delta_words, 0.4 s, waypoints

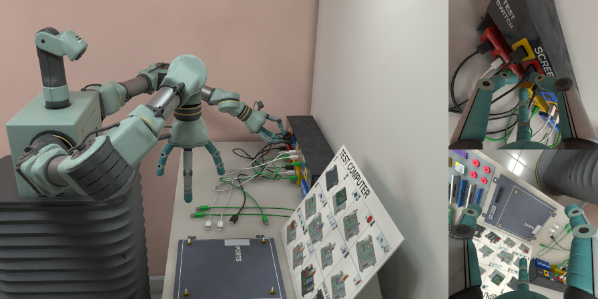R -79 502 960, 0 100 0, -2 0 100, 142, tips 0 -82 147, 71 41 147, -71 41 147. L 206 696 1669, 81 59 2, 59 -81 1, 23, tips 0 21 147, 16 -9 146, -17 -9 145. Base. Camera 805, 0 41 91, 100 0 0

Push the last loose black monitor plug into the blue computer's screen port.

R left 1 L left 15 up 19 near 2 tipaway 0 open 8t500503500i505497500m496497501 B500500501
